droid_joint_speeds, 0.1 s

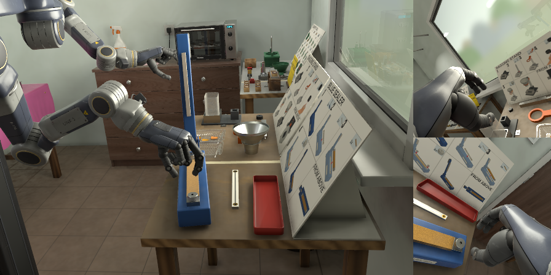R joints -79 30 89 118 -24 -67 -12, 479 -200 152, 19 -4 -98, 96 -22 20, 37, tips 15 21 124, 24 73 126, 6 73 125, -10 40 66, -21 39 60. L joints 93 99 -130 128 -37 -56 129, 452 379 273, 68 18 -71, -68 -18 -71, 48, tips 15 -15 124, 24 -78 125, 6 -79 125, -10 -40 66, -21 -39 59. Torso joints 635. Base. Camera 511 -1008 554, 3 93 -37, 100 -6 -7

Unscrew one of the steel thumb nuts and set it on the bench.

[-0.06, -0.09, 0.08, -0.02, 0.16, 0.04, -0.08, 0.61, 0.000, 0.000, 0.000, 0.000, 0.000, 0.000, 0.000, 0.000, 0.000, 0.000, 0.000, 0.000, 0.000, 0.000, 0.000, 0.00, 0.00, 0.00, 0.00, 0.00, 0.00, 0.00, 0.50, 0.000, 0.000, 0.000, 0.000, 0.000, 0.000, 0.000, 0.000, 0.000, 0.000, 0.000, 0.000, 0.000, 0.000, 0.000, 0.000, 0.000, 0.000, 0.00]
